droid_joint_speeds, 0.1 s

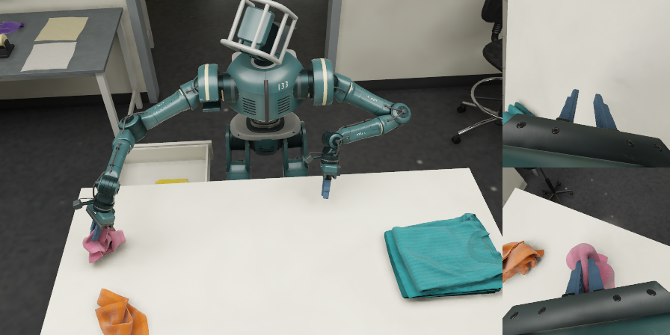R joints 61 64 -55 65 52 -74 -128, 549 -619 924, 30 -40 -87, -79 -61 1, 9. L joints 24 66 -51 144 30 -74 -21, 362 205 873, 54 -14 -83, -84 -1 -55, 29. Torso joints 384. Base. Camera 1593 -52 2281, -70 -1 -71, 3 100 -4

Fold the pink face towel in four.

[0.12, 0.12, 0.13, 0.33, 0.26, -0.39, -0.04, 0.95, 0.00, 0.00, 0.00, 0.00, 0.00, 0.00, 0.00, 0.74, 0.000, 0.000, 0.000, 0.00]
